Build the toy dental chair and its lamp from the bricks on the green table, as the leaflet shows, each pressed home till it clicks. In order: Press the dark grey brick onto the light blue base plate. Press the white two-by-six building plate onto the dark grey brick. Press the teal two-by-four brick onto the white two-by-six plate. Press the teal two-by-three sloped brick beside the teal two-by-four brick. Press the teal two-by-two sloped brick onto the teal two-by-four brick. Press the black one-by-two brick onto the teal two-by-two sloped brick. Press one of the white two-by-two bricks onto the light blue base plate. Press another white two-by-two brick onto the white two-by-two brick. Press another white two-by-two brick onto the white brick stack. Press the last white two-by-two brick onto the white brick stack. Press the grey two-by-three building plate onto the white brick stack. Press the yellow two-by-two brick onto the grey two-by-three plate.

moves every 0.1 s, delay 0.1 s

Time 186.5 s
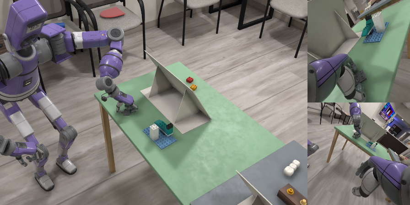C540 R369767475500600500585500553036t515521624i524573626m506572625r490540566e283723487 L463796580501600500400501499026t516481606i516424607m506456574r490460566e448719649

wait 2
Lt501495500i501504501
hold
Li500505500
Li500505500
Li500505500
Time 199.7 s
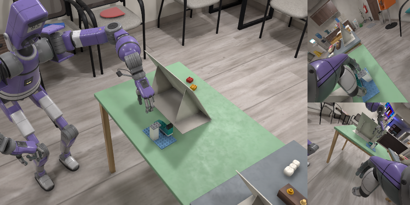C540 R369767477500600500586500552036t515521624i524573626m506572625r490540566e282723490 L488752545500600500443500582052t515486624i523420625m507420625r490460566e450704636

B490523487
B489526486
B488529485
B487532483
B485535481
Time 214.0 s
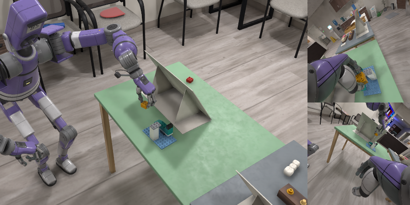C540 R368767475500600500585500552036t515521624i524573626m506572625r490540566e282723488 L489748545500600500419500559025t515473624i524433625m507432625r490457555e448705632

hold
L505506496500503500500
L511512491500507500500
L517520485500511500500
L522525481500514500500
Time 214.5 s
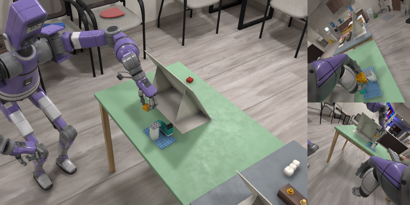C540 R368767475500600500585500552036t515521624i524573626m506572625r490540566e282723488 L493752543499600500424499565025t515473624i524433625m507433625r490457555e449707630

L522525481500514499500
L518522485499511499500
L513517489499508499500
L508513494500505499500
L504507497
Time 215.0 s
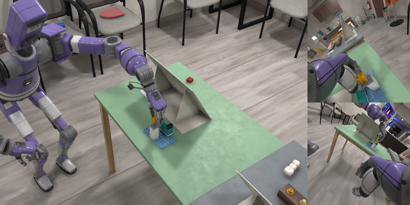C540 R368767475500600500585500552036t515521624i524573626m506572625r490540566e282723488 L502763534500600500439500579025t515473624i524433625m507433625r490457555e448715617

L501504499
L500502500
L500502500
hold
L500501500
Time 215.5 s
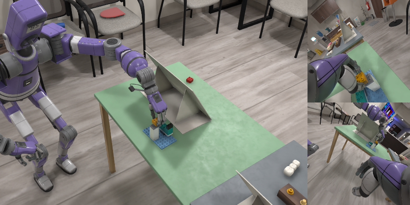C540 R368767475500600500585500552036t515521624i524573626m506572625r490540566e282723488 L503765534500600500440500580025t515473624i524433625m507433625r490457555e447717616

hold
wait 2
L501502501499500501500
L502504502499500502500
L501505501
L500504500
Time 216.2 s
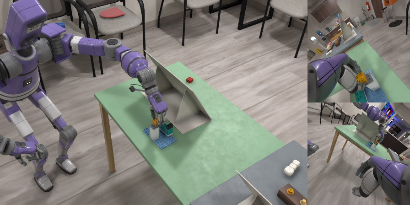C540 R368767475500600500585500552036t515521624i524573626m506572625r490540566e282723488 L503766534499600499440500580025t515473624i524433625m507433625r490457555e447717616

L500504500
L500506500
L499508500
L499510500
L499511501
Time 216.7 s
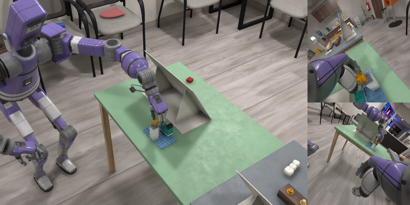C540 R368767475500600500585500552036t515521624i524573626m506572625r490540566e282723488 L503767534499600499440500580025t515473624i523433625m507433624r490457555e447718616

L498510501
hold
hold
L500506500
L500502500
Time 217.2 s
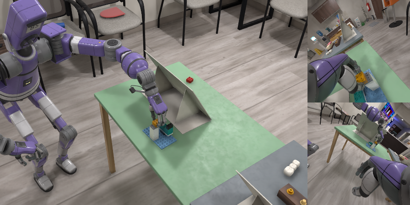C540 R368767475500600500585500552036t515521624i524573626m506572625r490540566e282723488 L503768534499600498440501580025t515473624i523433625m507433624r490457555e448719616

L500501500
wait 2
L500501500t502484495i499508498m499508497
Lt500501500i500501500m500501500
L500500500i500499500m500499500
Lt500501500i500498500m500498500
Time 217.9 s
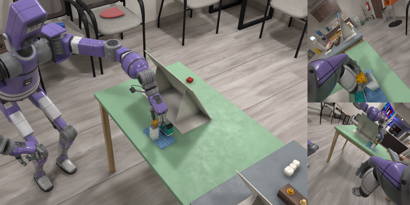C540 R368767475500600500585500552036t515521624i524573626m506572625r490540566e282723488 L503768534499600499440500580028t515475624i524432625m506432625r490457555e447718616

Lt500501500i500498500m500498500
L500498500t500502500i500497500m500497500
L500490501t500509499i500491500m500492500r500501504e500492502
L497481503t500513500i500486501m500487501r500501505e501486506
L488475511t500516500i500483500m500483500r500501506
L478471519t500512500i500488500m500488500r500501505
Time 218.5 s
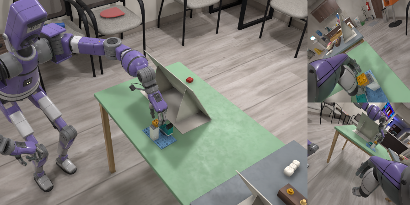C540 R368767475500600500585500552036t515521624i524573626m506572625r490540566e282723488 L502764535499600499440500580047t515484624i524422625m506423625r490458559e448715617

L472472527t500507500i500495500r500501505
L469476529
L468478530
L468478530
Re500501500 L472480526r500500501e495492532
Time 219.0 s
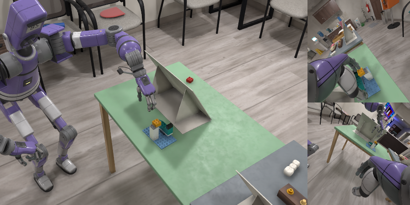C540 R368767475500600500585500552036t515521624i524573626m506572625r490540566e282723488 L487749549499600499440500580070t515496624i524411626m507411625r490459565e449709639

L476483522e494492526
L482488516
L488493511
L495496505
hold
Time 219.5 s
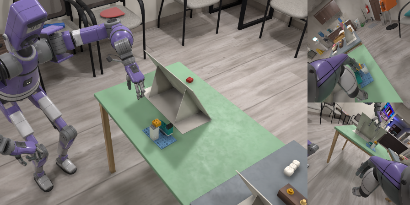C540 R368767475500600500585500552036t515521624i524573626m506572625r490540566e282723488 L476742560499600499440500580070t515496624i524411626m506411625r490459566e446706652

hold
hold
hold
hold
hold
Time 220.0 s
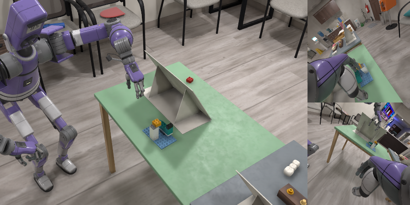C540 R368767475500600500585500552036t515521624i524573626m506572625r490540566e282723488 L476741560499600499440500580070t515496624i524411626m506411625r490459566e446706652

hold
hold
hold
hold
hold
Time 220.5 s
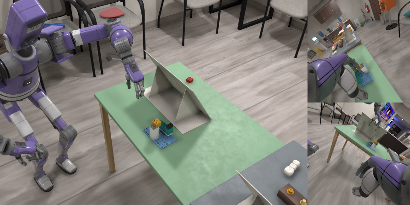C540 R368767475500600500585500552036t515521624i524573626m506572625r490540566e282723488 L476741560499600499440500580070t515496624i524411626m506411625r490459566e446706652

done
